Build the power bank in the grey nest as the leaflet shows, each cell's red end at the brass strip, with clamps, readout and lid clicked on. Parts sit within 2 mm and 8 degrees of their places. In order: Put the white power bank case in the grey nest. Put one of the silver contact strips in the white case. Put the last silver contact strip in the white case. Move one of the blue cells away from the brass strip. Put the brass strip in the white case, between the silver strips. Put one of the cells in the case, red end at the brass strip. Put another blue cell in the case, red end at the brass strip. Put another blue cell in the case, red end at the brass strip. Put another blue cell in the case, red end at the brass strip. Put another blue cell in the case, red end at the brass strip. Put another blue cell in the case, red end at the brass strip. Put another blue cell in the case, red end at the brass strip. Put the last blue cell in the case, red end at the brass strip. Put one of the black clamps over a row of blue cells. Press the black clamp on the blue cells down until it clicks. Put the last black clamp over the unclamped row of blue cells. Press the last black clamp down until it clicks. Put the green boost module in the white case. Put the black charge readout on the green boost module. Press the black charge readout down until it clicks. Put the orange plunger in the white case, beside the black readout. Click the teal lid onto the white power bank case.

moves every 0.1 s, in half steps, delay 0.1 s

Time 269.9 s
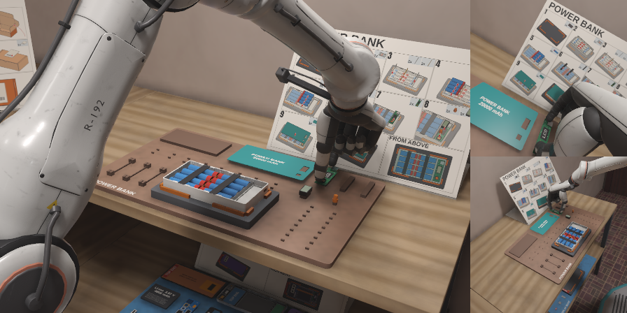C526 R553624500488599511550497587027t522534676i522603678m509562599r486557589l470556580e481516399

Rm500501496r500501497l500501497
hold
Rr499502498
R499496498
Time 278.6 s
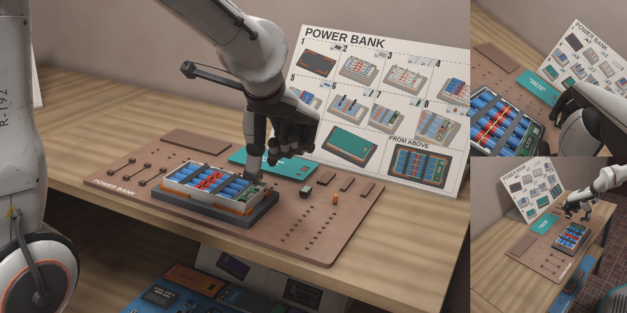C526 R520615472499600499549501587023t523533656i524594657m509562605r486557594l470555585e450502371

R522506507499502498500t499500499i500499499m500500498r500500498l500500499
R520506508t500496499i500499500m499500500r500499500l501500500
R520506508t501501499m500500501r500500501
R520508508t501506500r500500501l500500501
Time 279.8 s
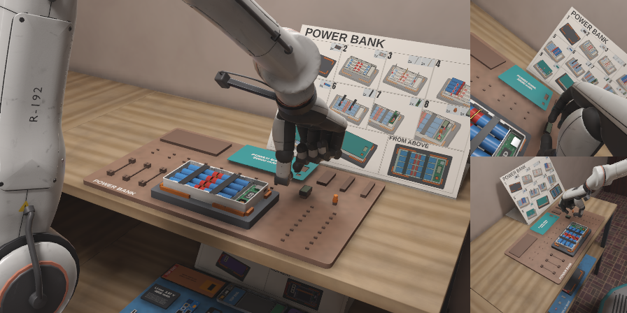C526 R534620478499600499549501587014t525541654i525591656m509561605r486557594l470556584e461504382

R517506507
R515506507
R515506505
R513506506
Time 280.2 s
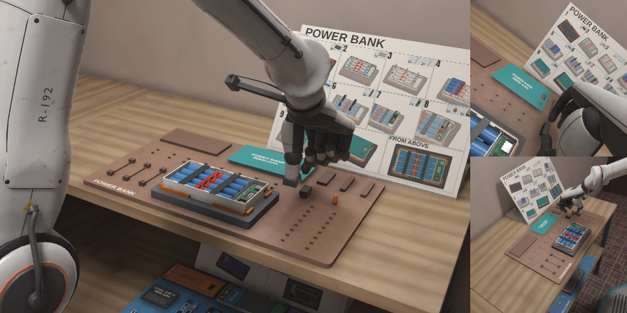C526 R538622479499600499549501587015t524541654i525592656m509562605r486557594l470556585e464506385

R512506504
R510506503
R507504502
R504504501
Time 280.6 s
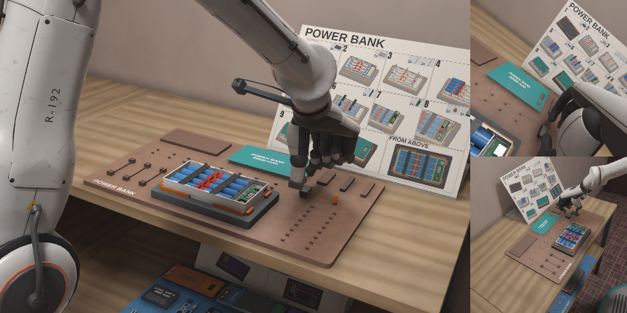C526 R540624480499600499549501587015t524541654i525592656m509562605r486557594l470556585e466506386

R504504501
R503502501
R500502500
R499502498
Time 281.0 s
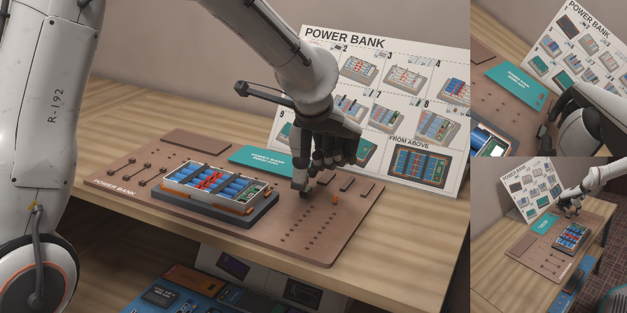C526 R541624481499600500549501587015t524541654i525592656m509562605r486557594l470556585e467507387

hold
R499500498
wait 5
R497498499
hold
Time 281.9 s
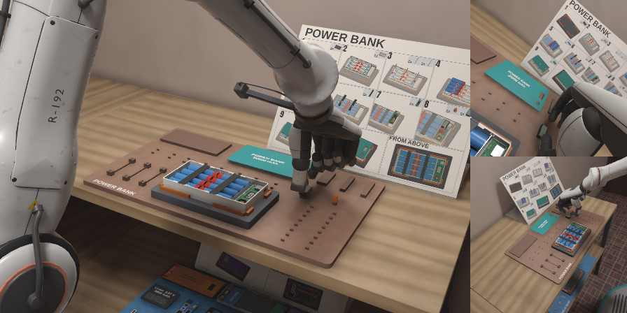C526 R541625481499600500549501587015t524541654i525592656m509562605r486557594l470556585e467507387

hold
R499498498
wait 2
R497502499
R494506500
R494512502
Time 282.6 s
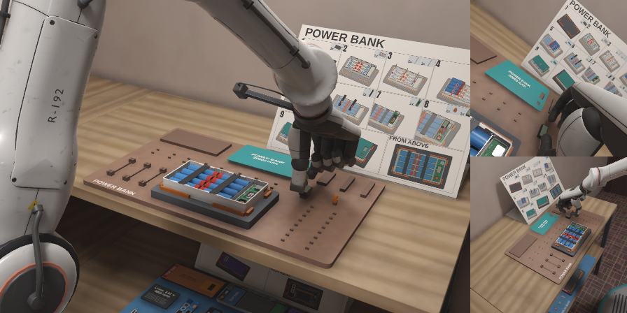C526 R540626481499600500549501587015t524541654i525592656m509562605r486557594l470556585e467507387

R496514501500502500500
R497512499
R499508498
R499504498
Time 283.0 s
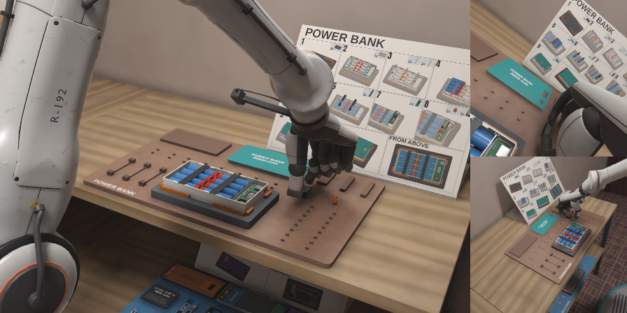C526 R540629481499600499550501587015t524541654i525592656m509562605r486557594l470556585e467507388

hold
hold
Rt500502500i500498500
Rt500505500i500495500
hold
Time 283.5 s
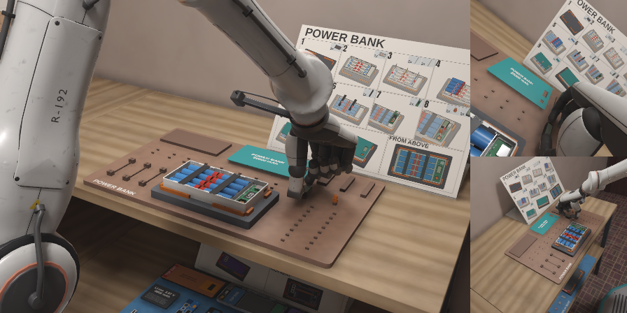C526 R540629481499600499550501587012t524543654i525591656m509561605r486557594l470556585e468507388

Ri500495500
Ri501495500
Rt500499500i500498499r500500499l500500499
Rt501501499i501497498m500500496r500500496l501500496
